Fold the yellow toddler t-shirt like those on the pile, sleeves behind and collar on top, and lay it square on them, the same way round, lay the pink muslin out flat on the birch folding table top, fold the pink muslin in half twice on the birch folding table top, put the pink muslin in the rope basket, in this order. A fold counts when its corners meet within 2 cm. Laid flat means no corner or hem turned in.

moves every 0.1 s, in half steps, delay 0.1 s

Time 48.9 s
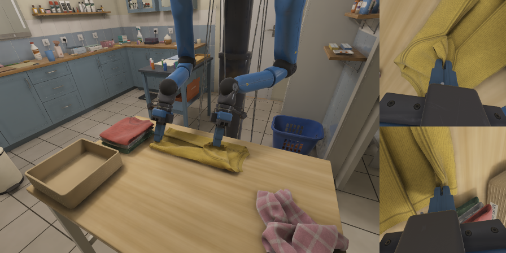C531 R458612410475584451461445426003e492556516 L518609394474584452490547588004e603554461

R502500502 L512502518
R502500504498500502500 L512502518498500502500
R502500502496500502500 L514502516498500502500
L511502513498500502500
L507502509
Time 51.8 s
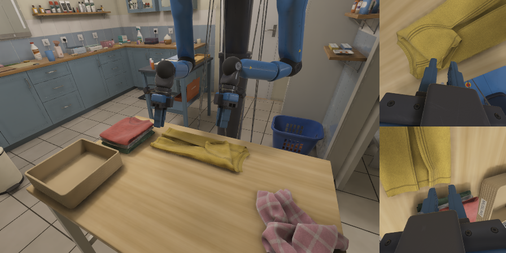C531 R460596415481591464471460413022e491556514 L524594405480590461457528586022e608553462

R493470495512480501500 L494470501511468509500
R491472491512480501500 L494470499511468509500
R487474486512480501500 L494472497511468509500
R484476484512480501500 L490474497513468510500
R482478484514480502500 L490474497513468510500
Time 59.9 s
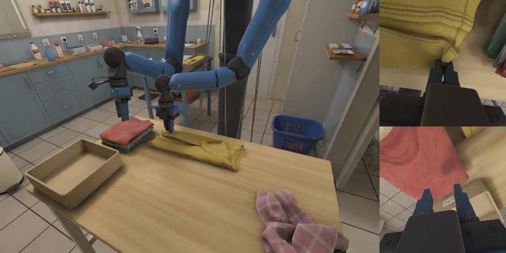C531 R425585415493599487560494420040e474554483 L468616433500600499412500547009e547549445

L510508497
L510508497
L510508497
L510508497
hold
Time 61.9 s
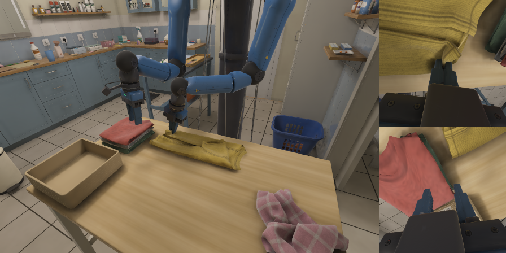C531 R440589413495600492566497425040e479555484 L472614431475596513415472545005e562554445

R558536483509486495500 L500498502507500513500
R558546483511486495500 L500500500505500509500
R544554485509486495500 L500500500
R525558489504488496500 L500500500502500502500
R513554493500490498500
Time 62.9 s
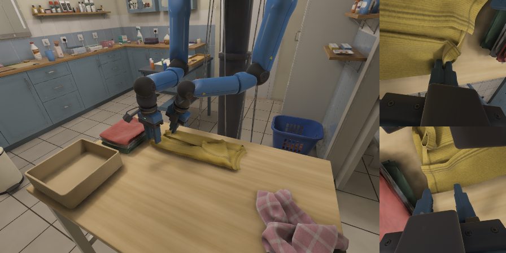C531 R455609408500600500578500437040e482555483 L472614432466592518418461543005e568555445

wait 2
R497506512
R494512519500502500500
R494516515
R497520510
R500526504
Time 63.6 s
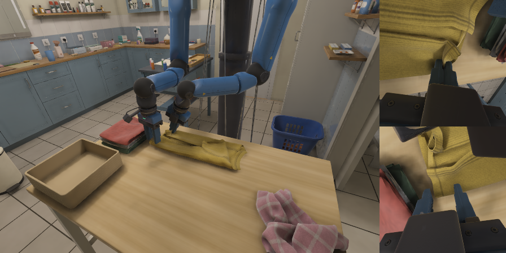C531 R454611411500600500577500436040e482555485 L471614432466592518418461543005e568555445

R502528502
R502518500
hold
hold
L498500498
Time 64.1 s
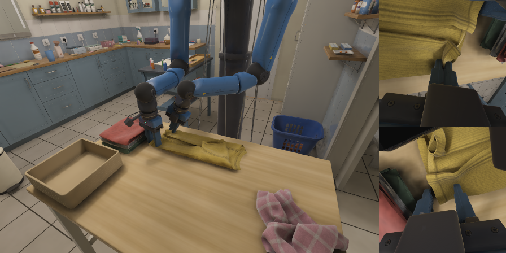C531 R454616411500600499577499436039e482555486 L472614432466592518418461543005e568555445

hold
R500506502502500500497
hold
hold
R500506502502500502497
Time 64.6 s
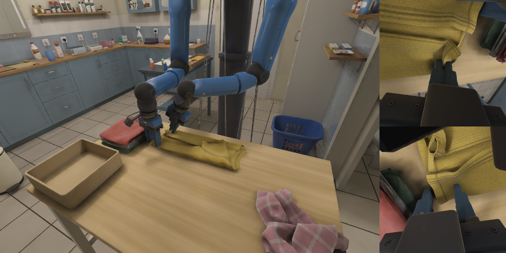C531 R454616411501600499577499436037e482555486 L471614432466592518418461543005e567555445

hold
R500506504502500500497
hold
R498508502502500502497
hold
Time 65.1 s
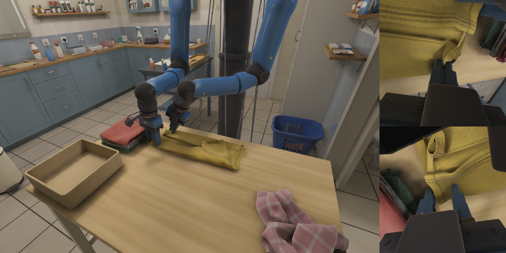C531 R454616411501600499577499436031e482555486 L471614432466592518418461543005e567555445

R500506504502500500497 L500500500
hold
R498508502502500502497
hold
R498506504502500502497
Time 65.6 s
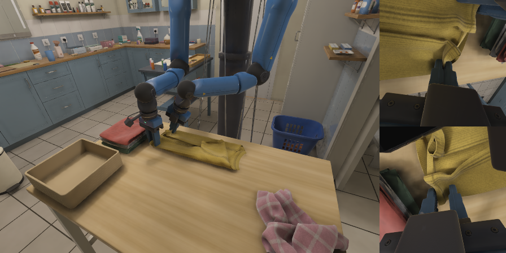C531 R454616411500600499577499436024e482555486 L472614432466592518418461543005e568555445

hold
R498508504502502500497
hold
R500506504502500500497
hold
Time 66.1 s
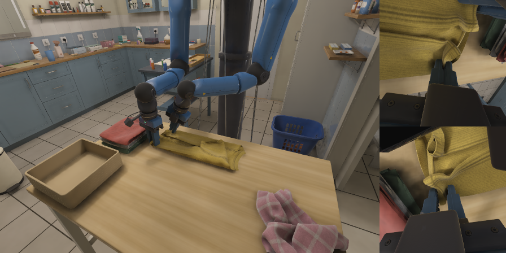C531 R454616411500600499577499436019e482555486 L472614432466592518418461543005e568555445

R498508502502500502497
hold
R500506504502500500497
hold
R498508502500500500497
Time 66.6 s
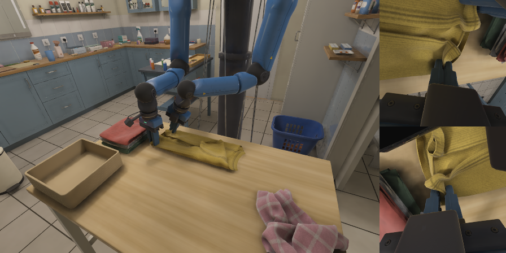C531 R454616411500600500577500436013e482555486 L472614432466592518418461543005e568555445

hold
R500506504502500502497
hold
R498508502
hold
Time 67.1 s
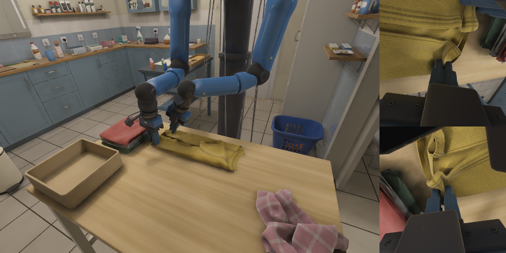C531 R454616411500600500577500436010e482555486 L472614432466592518418461543005e568555445

R500508502500500500497
R502508500
R504508498
R504508496
R506508497
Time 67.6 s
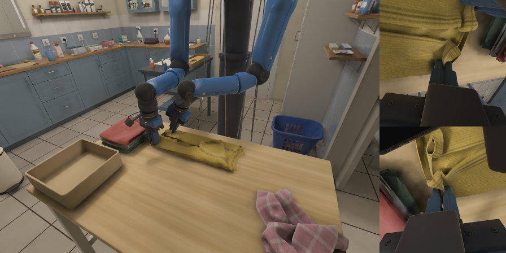C531 R454616411500600499577499436008e482555486 L472614432466592518418461543005e568555445

R506508497
R506508497
R506508497
R506508499
R506508499
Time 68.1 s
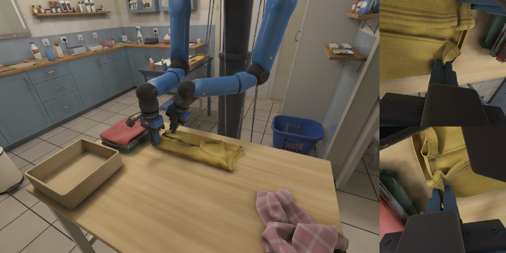C531 R455616410500600499577500436008e482555485 L472614432466592518418461543005e568555445

R506508497
R506508497
R506508497
R506508497
hold
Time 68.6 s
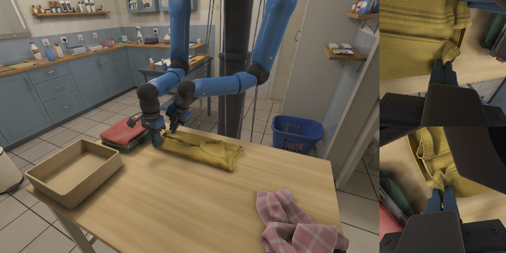C531 R456616409500600499577500436008e482555484 L472614432466592518418461543005e568555445

hold
hold
R504498500498500496500 L500494498498500500500
R506486497495502493500 L502486498494498497500
R507472493491502489500 L506478499491498493500
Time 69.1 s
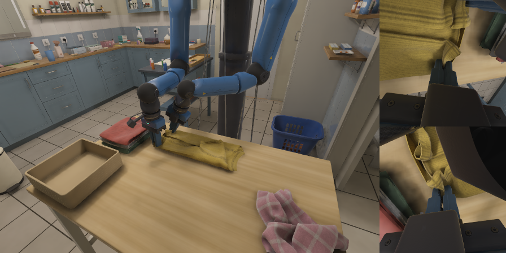C531 R457615409501600499577498436008e482555485 L472613432466592518418462543005e568555446

R511460491488502484500 L508470497489498491500
R513454491486502484500 L511464495487498492500
R517452490486504484500 L513462495487498492500
R520452486487504486500 L517458492487498492500
R524454485487504486500 L521452488487496494500
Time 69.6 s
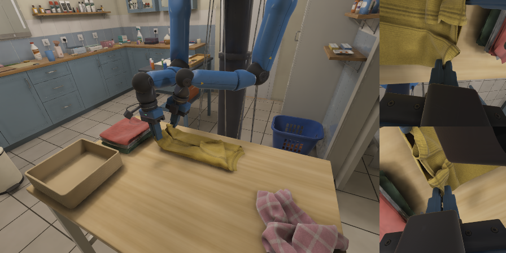C531 R460605406514598487574481435008e482555487 L474605431472596507415472545005e568555447

R526456483487502486500 L526454487488498497500
R528458485489502491500 L528458485488498497500
R530460483491502495500 L530460483488498499500
R532462482492502497500 L530462485490498501500
R534464482492502499500 L534466482490498501500
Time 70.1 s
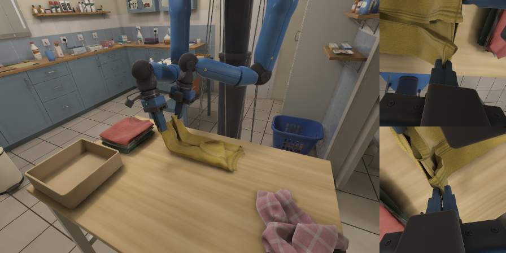C531 R468593402523595476570467436008e483556488 L481592427475597495413480546005e571556448

R536468482494502499500 L537468480490498501500
R532476484494502499500 L532476484492498501500
R524482487 L521484488494498501500
R513492495 L511492493
hold
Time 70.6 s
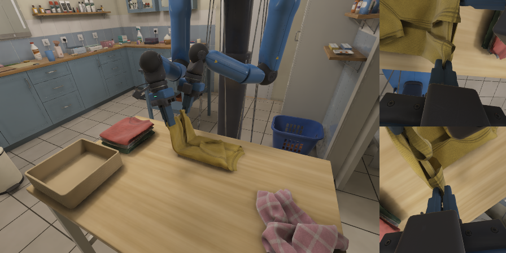C531 R476585397522593471569464437008e484556487 L489585422473595487413482546005e578557449

R500500500 L500500500
hold
hold
hold
hold
R509496495 L511496495
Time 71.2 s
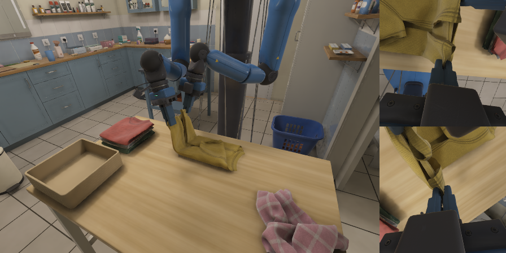C531 R477585397523593471569463437008e484556487 L490585422474595486413482546005e578557449

R521490488500500502500 L521490488498500500500
R534488482500498504500 L534488482
R543488477500498504500 L543488479498500502500
R547490475500498504500 L547492477496500502500
R547494475499498506500 L547496475
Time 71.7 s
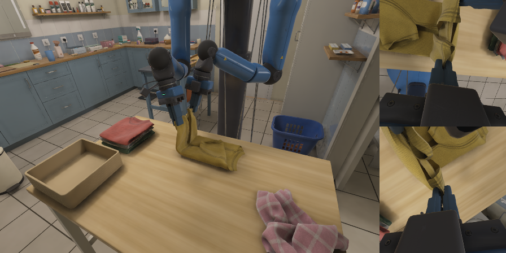C531 R485582393521593471570465438008e485555484 L498582418473595485413482546005e583557450

R547498477501496506500 L545500475
R545502477505494505500 L545502477502500498500
R545510477507492505500 L545508477
R545514475509492507500 L545516477504500498500
R543518477509494507500 L543520477504500496500
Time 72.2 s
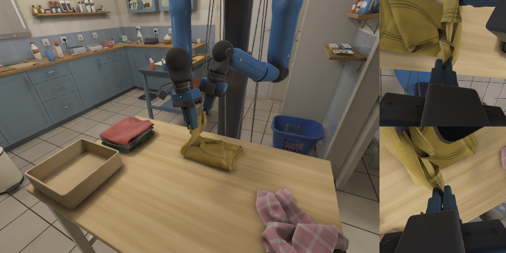C531 R498583386516596476575472440008e488553477 L511583411473595486413483546005e591556455

R543522479509494505500 L543522477504502496500
R541524479509492507500 L541524479506502497500
R539524478509492509500 L539526478506500497500
R537528480509494509500 L537528478506500499500
R535530480511494509500 L537532480506502499500
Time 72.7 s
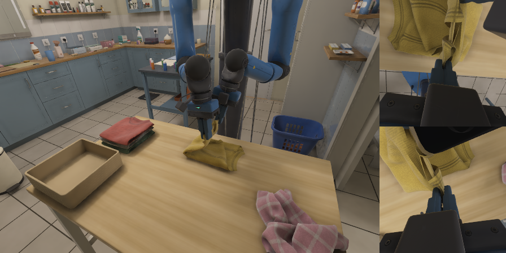C531 R509590380510598486581484443008e492550466 L522590405476597492413482546005e594556460

R535534480511492511500 L535536480508502499500
R533536480511492511500 L530536481508502499500
R528536483511494513500 L528536483508500499500
R524534485511494513500 L526536485506500501500
R521534488513494514500 L522536486506500503500
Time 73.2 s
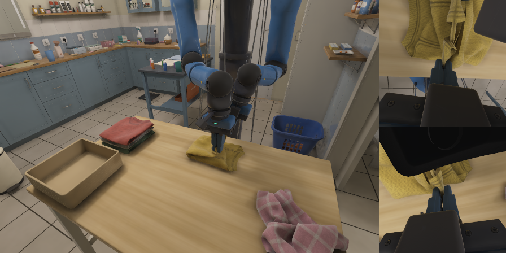C531 R518600375499600497585499448008e499543455 L531600400476597500413478545005e593555463

R520534488512494516500 L519534490506502503500
R515528492509496513500 L515528492504502502500
R511518495507496509500 L511520495504500502500
R506508499504498504500 L504510498
hold
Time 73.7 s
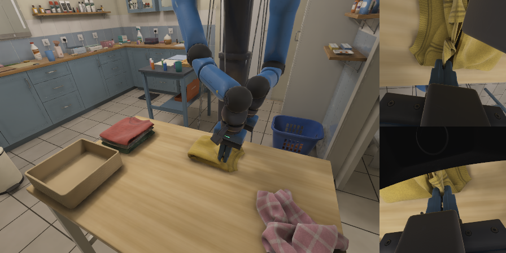C531 R522608372488599507587514453008e506534444 L535608398473596505415474545005e591555464

hold
hold
R502504496 L506504501500500502500
R505508495 L512508499502500504500
R507510493 L514510498503500506500
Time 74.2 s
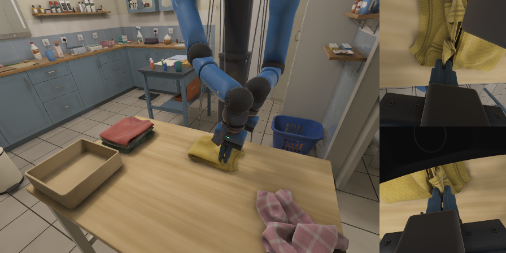C531 R522608372488599507587514452008e506533443 L536608398472596505415473545005e591555464

R507508493 L512510499503500506500
R505504495 L506506501
hold
hold
L500500500
R498500500500500500516 L500500500500500500519
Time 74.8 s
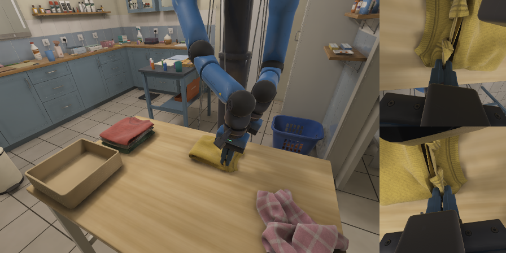C531 R523610371488599507587514452008e507531441 L538610397469595506416469544005e591555466

hold
hold
hold
hold
hold
hold
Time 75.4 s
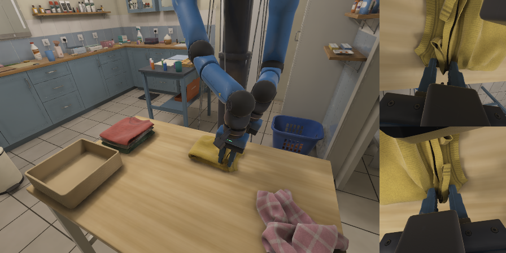C531 R523610371488599507587514452024e507531440 L538610397469595506416469544024e591555466

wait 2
R506490499498500498500 L506490497498500496500
R513480495 L511480495497500492500
R515470494497500494500 L513468493493500487500
R515462492495500489500 L515460492492500485500
R513458493495500489500 L515456492490500483500
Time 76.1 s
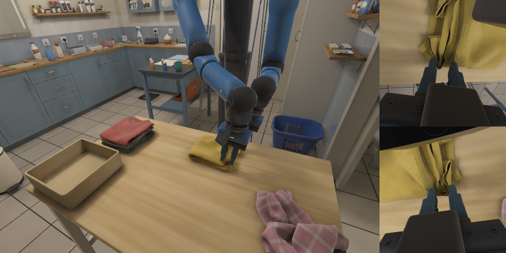C531 R526606370491599505587511452024e507532442 L540606396474597504414476545024e591555465

R511456493495500489500 L511458495490500481500
R506464497495500491500 L508464497492500483500
R504476498497500494500 L504474496495500489500
R502486500498500496500 L502486498497500494500
hold
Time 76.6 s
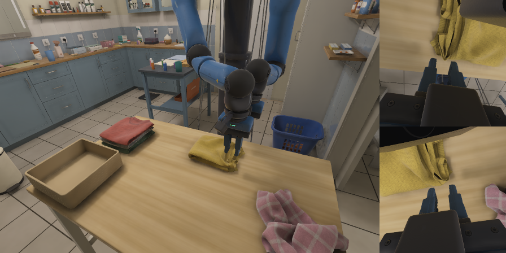C531 R528596368499600500588501452024e505535445 L543596395489599496412492546024e591556463

R502500500
hold
R500502500500500500538 L498502500500500500538
R500506500500500502500 L498506500502500500500
R500514502502500504500 L498514500
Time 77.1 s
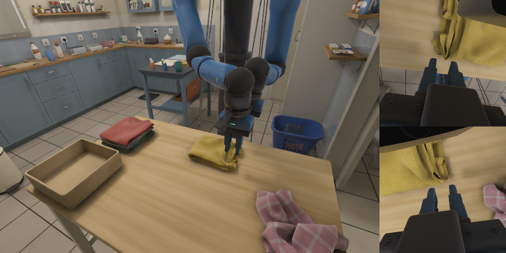C531 R528595368500600500588500452024e505535445 L543595395490599495412493546024e591556463

R500522502503500506500 L496522500504500500500
R498526502503500506500 L494528499506500499500
R498528502503500506500 L496530500506500499500
R498532504505500509500 L498530502504502498500
R500530502 L498530500502502500500
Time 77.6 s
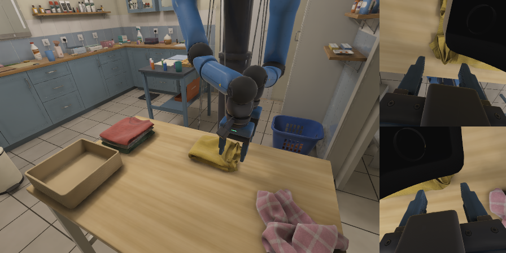C531 R528602369495600503587506452062e507533443 L542602395491600500412492546062e590556461

R500528500 L500530500502500500500
R500530502 L500530500
R500530500 L500530500
R500530500 L500530500
R500530500 L500528500
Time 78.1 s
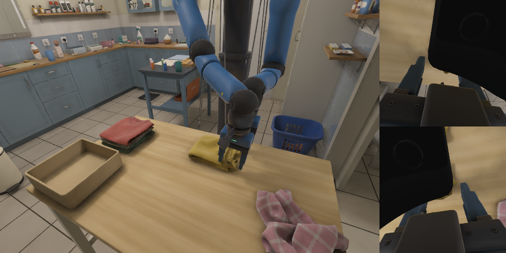C531 R528610369492600504587509452062e509529439 L541610394491600501412491546062e590556461

R500524500 L500524502
R500516500 L502518502
hold
hold
R500508500 L500506500
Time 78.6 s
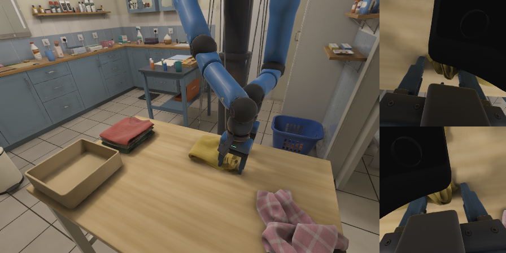C531 R528615369492600504587509452062e510526436 L541615395490600501412491546062e590556461

hold
hold
hold
R500506502500500498497 L500506502500500498497
R498506502500500500500 L500506502500500500500
L498506502
